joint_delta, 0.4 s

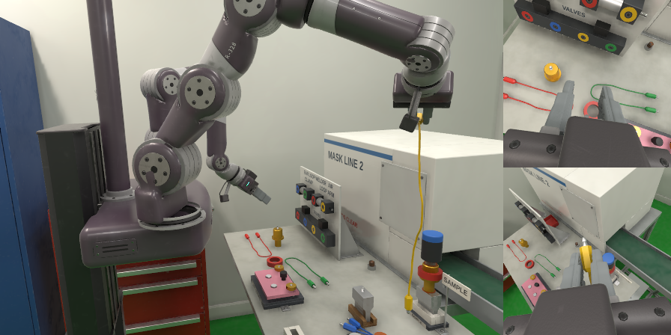R joints 27 35 -15 94 -117 -69 75, 569 -235 544, 51 68 -53, 79 -61 -2, 14. L joints 33 -2 71 113 -21 -49 0, 378 318 237, 73 14 -67, 19 -98 0, 34. Torso joints 891. Base. Camera 68 -879 594, 22 96 -19, 97 -23 -3

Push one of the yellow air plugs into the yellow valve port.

R497498500502500503501486 L505503499497494501501500 B500509500
